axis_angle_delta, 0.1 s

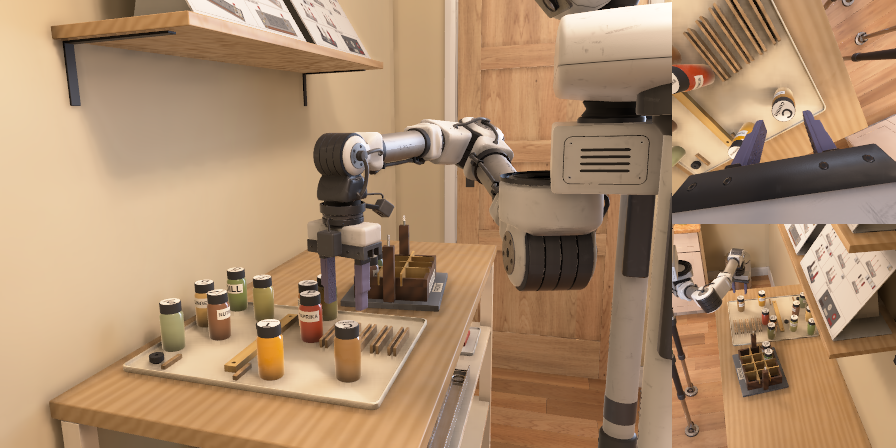R 534 16 139, 0 0 -100, -94 33 0, 52. Base. Camera 249 817 422, 34 -92 -19, -94 -34 -4

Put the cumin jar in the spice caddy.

position: 0.0 -0.1 -1.5
base: 0.0 0.0 0.0
